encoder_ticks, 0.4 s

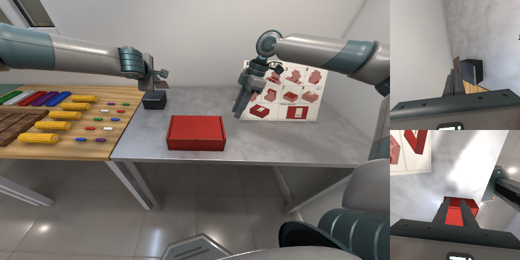R joints 113 60 -104 108 113 -85 -27, 546 -318 130, -2 22 -97, -96 28 9, 35. L joints 116 19 -115 100 -127 51 -4, 788 -7 203, 79 -23 -57, -54 16 -82, 0. Torso joints 616. Base. Camera 135 -23 485, 69 -18 -70, -26 -97 0
3339,2735,869,3276,3330,1086,1740,35,3373,2267,744,3183,604,2631,2005,0,616,0,0,2048

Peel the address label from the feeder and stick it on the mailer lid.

3339,2735,869,3276,3330,1086,1740,35,3419,2195,781,3270,704,2734,2072,0,616,0,0,2048
